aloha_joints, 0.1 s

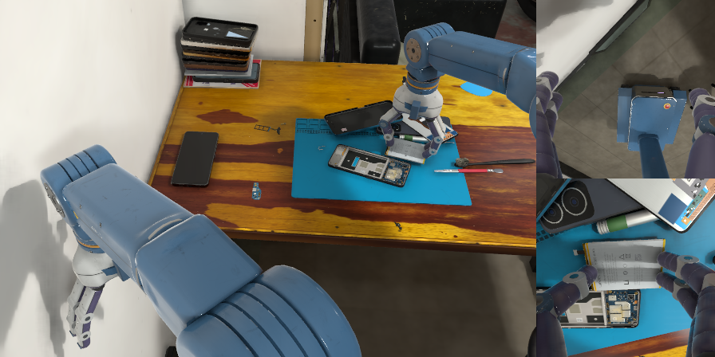R joints 115 20 40 -9 -72 135, 676 -429 789, 0 -1 -100, -88 -48 1, 60, tips 0 -37 146, 12 39 147, -12 39 147. L joints 133 0 61 0 -71 90, 660 225 885, 0 0 -100, 0 -100 0, 126, tips 0 75 145, 12 -74 147, -12 -74 147. Torso joints 540. Camera 220 331 1533, 54 -45 -71, -65 -76 -1
[2.318, 0.000, 1.056, 0.001, -1.247, 1.570, 1.00, 0.000, 0.075, 0.145, 0.012, -0.074, 0.147, -0.012, -0.074, 0.147, 2.000, 0.353, 0.704, -0.156, -1.258, 2.364, 0.47, 0.000, -0.037, 0.146, 0.012, 0.039, 0.147, -0.012, 0.039, 0.147, 0.540]

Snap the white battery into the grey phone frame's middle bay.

[2.317, 0.000, 1.055, 0.001, -1.247, 1.570, 1.00, 0.000, 0.075, 0.145, 0.012, -0.074, 0.147, -0.012, -0.074, 0.147, 2.016, 0.342, 0.703, -0.154, -1.276, 2.160, 0.36, 0.000, -0.012, 0.139, 0.012, 0.019, 0.143, -0.012, 0.019, 0.143, 0.540]
